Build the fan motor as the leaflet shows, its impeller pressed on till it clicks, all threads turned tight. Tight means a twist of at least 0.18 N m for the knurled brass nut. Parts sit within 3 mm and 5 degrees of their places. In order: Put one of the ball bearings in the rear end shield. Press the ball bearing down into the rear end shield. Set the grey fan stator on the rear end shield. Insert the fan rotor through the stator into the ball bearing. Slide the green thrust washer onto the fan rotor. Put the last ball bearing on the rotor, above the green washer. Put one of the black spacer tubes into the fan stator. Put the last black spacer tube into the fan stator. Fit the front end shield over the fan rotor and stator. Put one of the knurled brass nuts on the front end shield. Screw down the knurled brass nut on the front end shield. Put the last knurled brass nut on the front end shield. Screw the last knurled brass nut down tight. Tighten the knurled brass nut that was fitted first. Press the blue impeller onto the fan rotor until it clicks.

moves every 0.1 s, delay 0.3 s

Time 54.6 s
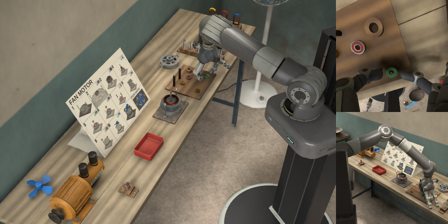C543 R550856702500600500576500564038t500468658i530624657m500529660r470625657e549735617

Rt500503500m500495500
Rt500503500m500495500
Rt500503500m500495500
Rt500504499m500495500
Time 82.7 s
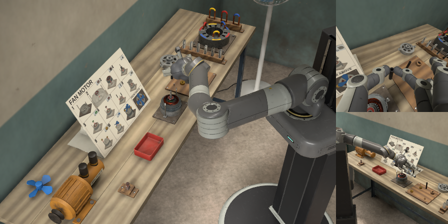C543 R505816660466556576590497543006t500484675i530598676m500513677r470602674e542749511

R494492475499504500500
R493494472499504500500
R492495467500505500500e518439524
R492498464500506500500e516455520
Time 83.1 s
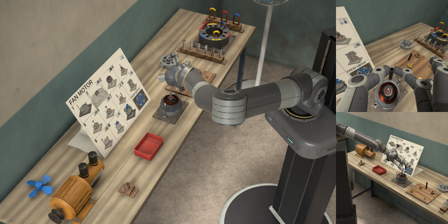C543 R502811644473556579594496535006t500484675i530598676m500513677r470602674e551724508

R495511470500506499500
R496523481
R498527491500502500500
R499523497
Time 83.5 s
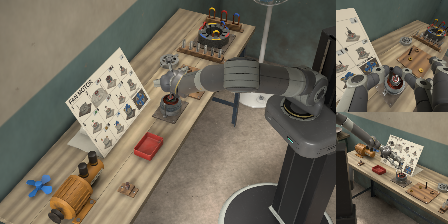C543 R499809630479556580596497528006t500484675i530598676m500513677r470602674e557706515

R501513500
hold
R500500500
hold
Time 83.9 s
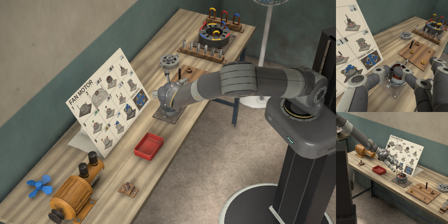C543 R498819626482556581597496525006t500484675i530598676m500513677r470602674e553713512

hold
R499502500
R499504500
R499505500
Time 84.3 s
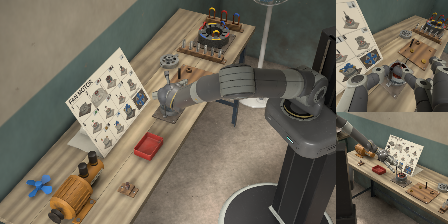C543 R498820626481556581597496525006t500484675i530598676m500513677r470602674e553713512

R499505500
R500505500
R500505500
R500505500
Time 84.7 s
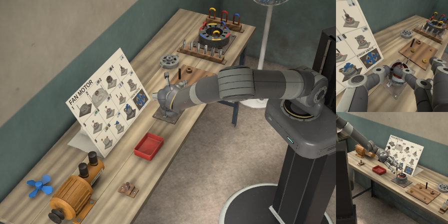C543 R498822626481556581597496525006t500484675i530598676m500513677r470602674e552715512

R500505500
R501504500
hold
hold
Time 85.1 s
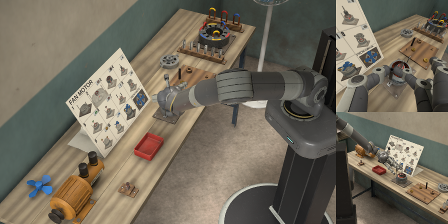C543 R498824626481556581597496525006t500484675i530598676m500513677r470602674e552718512

hold
R500507500
R500515500
R500522500
R500525500i500501499m500491497
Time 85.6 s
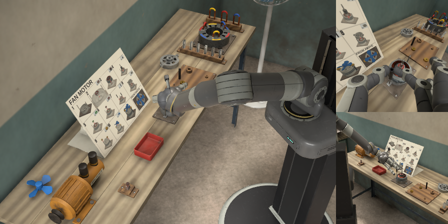C543 R498825626481556581597496525006t500484675i530598676m500513677r470602674e551719511

R500524500
R500520500
R500515500i500498501
R500511500
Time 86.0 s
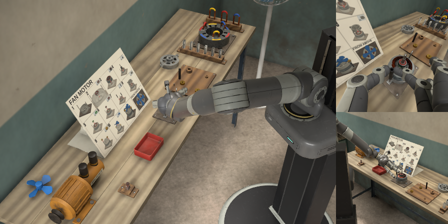C543 R498835626482556581597496525006t500484675i530598675m500513677r470602674e548730509

R500506500
hold
hold
R500500500t500505498m500493498r500505497
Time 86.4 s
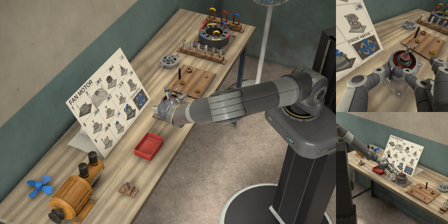C543 R498841626481556581597496525006t500484675i530597676m500514678r470602674e547735508

Rt500502499m500497499r500502499
Rt500499500m500501500r500501500
Rt500498500m500502500r500499500
R500499500t500497500m500503500
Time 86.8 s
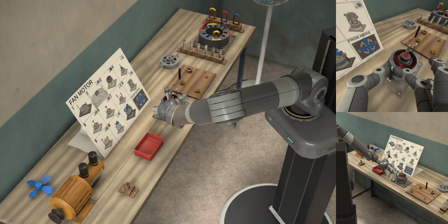C543 R498841626481556581597496525007t500484675i530596676m500514678r470603674e547735508

Rt500496500m500504500r500498501
Rt500495500i500514492m500505500r500510494
Ri500517490r500516489
Ri500516490r500517488
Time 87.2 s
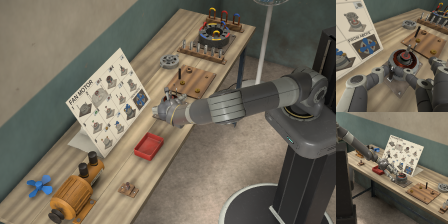C543 R498841626481556581597496525013t500481676i530596676m500517678r470601674e547735508

Ri500515489r500513490
R500498500i500513490r500510492
R500491500i500510492
R500482500
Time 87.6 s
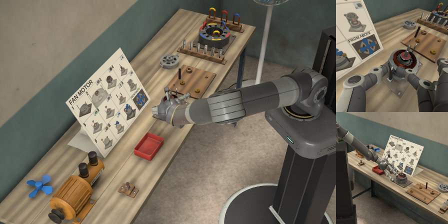C543 R498841626481556581597496525020t500477676i530614665m500520678r470618663e547735508

R500470500i500502498r500502498
R501461503t500498500m500502500
R504465514e507472508
R507475528r500502498
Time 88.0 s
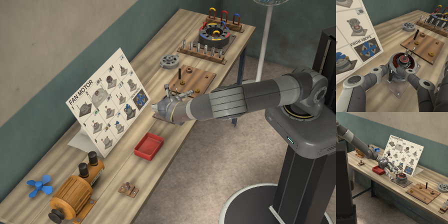C543 R498833626481556581597496525020t500477676i530624658m500521678r470624658e549727510

R510489540r500503497
R512500547500499500500
R513505549
R512505548
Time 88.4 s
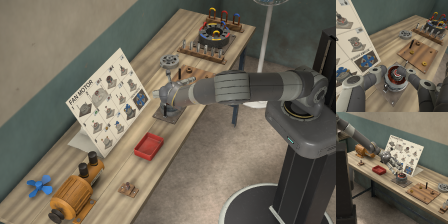C543 R500822637481556581597496525024t500475676i530624657m500522678r470622659e549721514

R512504549
R513504549e482552518
R513505549501499500500e483547525
R512505549
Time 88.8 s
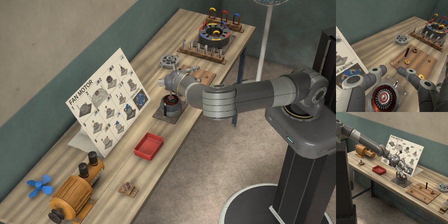C543 R505824656481556581597496525024t500475676i530624657m500522678r470622659e542736515

R512505549
R513506548
R512507544500499501500
R509509537
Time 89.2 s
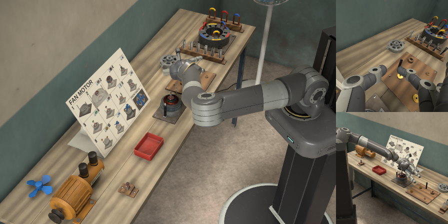C543 R511826678481556581596496526024t500475676i530624657m500522678r470622659e534754527

R506513523
R502514509
R500510501
hold
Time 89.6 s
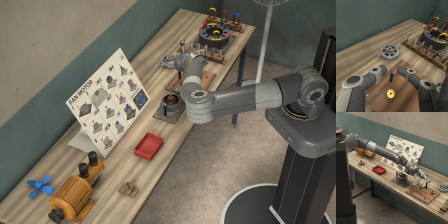C543 R515829696480556580596496527024t500475676i530624657m500522678r470622659e530766543

hold
hold
R501507500
R501514500
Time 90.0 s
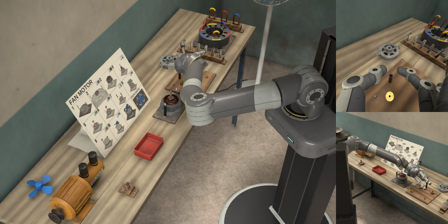C543 R515833697480556581596497527024t500475676i530624657m500522678r470622659e530771545

R501517500
R500517500
R500515500
R501511500
R501506500
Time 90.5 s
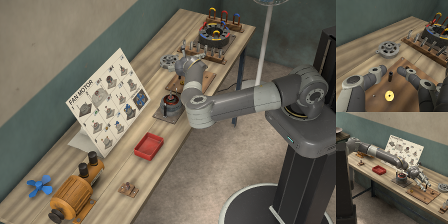C543 R516838697480556581596496527024t500475676i530624657m500522678r470622659e531775545

hold
hold
hold
Rt500505500m500495500r500503498
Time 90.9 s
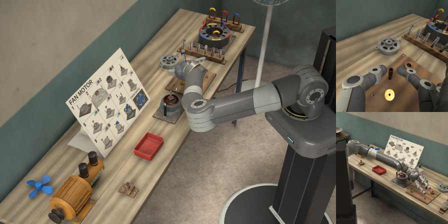C543 R516843697480556581596497527024t500475676i530624657m500522678r470622659e532779546

hold
hold
Rt500505500m500495500
Rt500505500m500495500
Rm500495500
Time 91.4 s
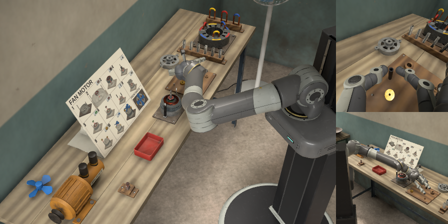C543 R516843697480556581596497527016t500479676i530624657m500518678r470624657e532779546

Rt500505500m500495500
Rt500502499m500496498r500499501
Rt500504498i500495504m500492496r500495504
Rt500507497i500493506m500488494r500493506
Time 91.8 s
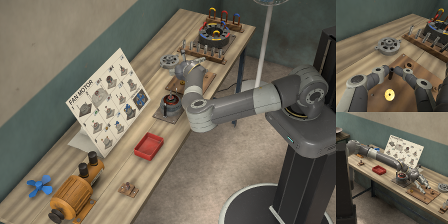C543 R516843697480556581596497527009t500483676i530624657m500515679r470625657e532779546

Ri500493506r500492506
Ri500492506m500489496r500492506
Ri500492506r500492506
Ri500492506r500492505
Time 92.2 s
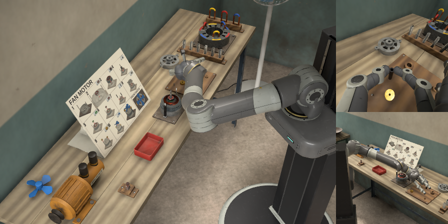C543 R516843697480556581596497527007t500483676i530619662m500513677r470619662e532779546

Ri500492505r500492505
R500495500t500508497i500492505r500492505
R500488500i500492505r500492505
R500477499i500492505r500492505
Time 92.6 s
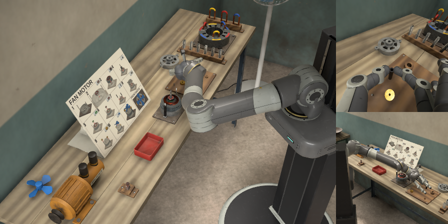C543 R516843697480556581596497527007t500483676i530610669m500513678r470609668e532779546

R500467498i500493504r500491504
R498467490500503500500
R497476477500507500500i500498501r500495502e499453481
R495485468500509500500
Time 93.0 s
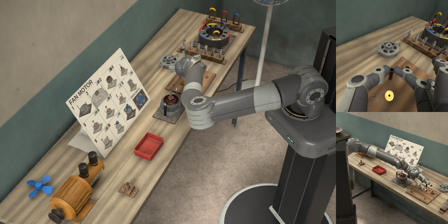C543 R516833696479556581596497527007t500483676i530600674m500513678r470600674e530772545

R496491471500508499500
R496494477500506499500
R497497480500506500500
R497498479500506500500
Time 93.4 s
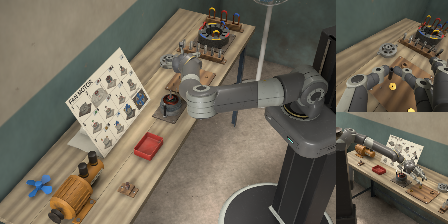C543 R515826687487555582598497518007t500483676i530598675m500513678r470595676e531756538

R496497477500506500500e513433526
R495495475500507500500e517434531
R494493473500507500500
R496494471499508500500
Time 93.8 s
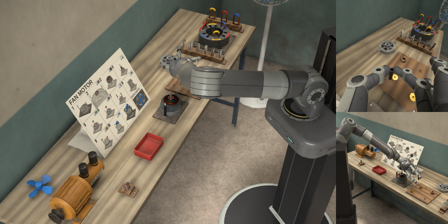C543 R513824676496555583600496508007t500483676i530598675m500513678r470595676e535727541

R495494466499510500500
R495494463499511500500
R496496469500509499500
R497497478500506499500
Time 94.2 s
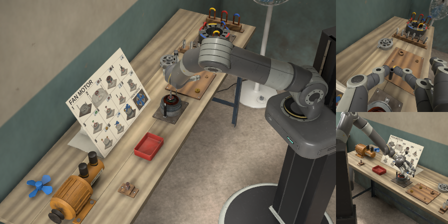C543 R511821663505555583600497496007t500483676i530598675m500513678r470595676e541710548

R499499489
hold
R500501501500501500500
hold
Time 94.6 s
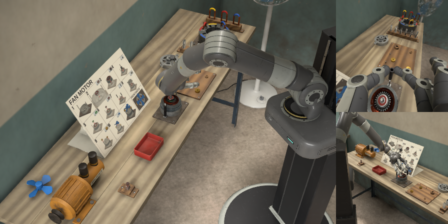C543 R510820653513555582599496486007t500483676i530598675m500513678r470595676e543707547

R500500500
hold
R500501501499500500500
R500504502498500500500
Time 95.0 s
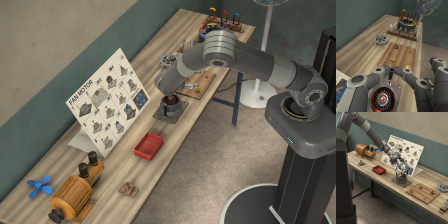C543 R510820653514555582599496486007t500483676i530598675m500513678r470595676e543707547

R500505502
R500505500
R500505499
R500506499
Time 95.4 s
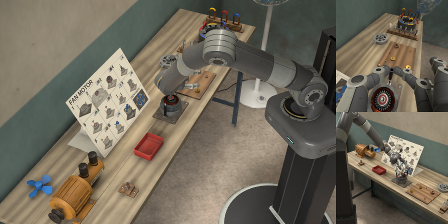C543 R510821653514557581599496485007t500483676i530598675m500513678r470595676e543707548

R500506500
R500505500
R500503500
hold
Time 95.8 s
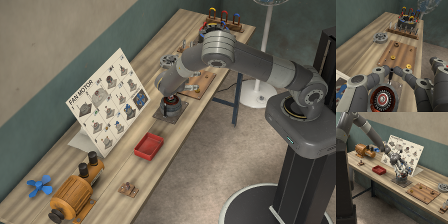C543 R510824653514557581599496486007t500483676i530598675m500513678r470595676e542709548

hold
R500507500
R500515500
R500522500
R500525500
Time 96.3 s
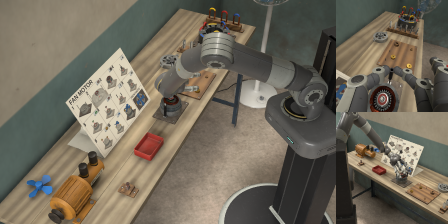C543 R510825653514557581599496486007t500483676i530598675m500513678r470595676e541711548

R500523500
R500519500
R500515500
R501511500
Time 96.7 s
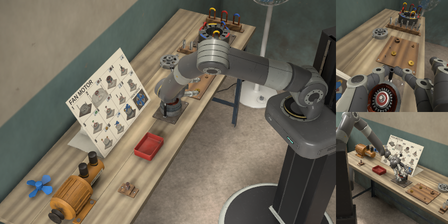C543 R510835653514557581599496485007t500483676i530598675m500513678r470595676e537719548

R501506500
hold
hold
R500499500
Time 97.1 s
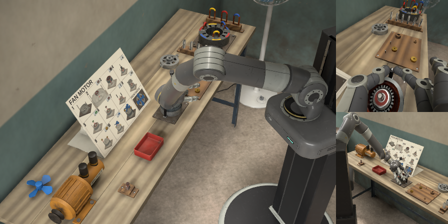C543 R510841653514557581599496486007t500483676i530598675m500513678r470595676e535723548

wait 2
R500500500t500504498m500495498
R500501500t500499500m500499500
R500500500t500498500m500501500
Rt500497500m500503500
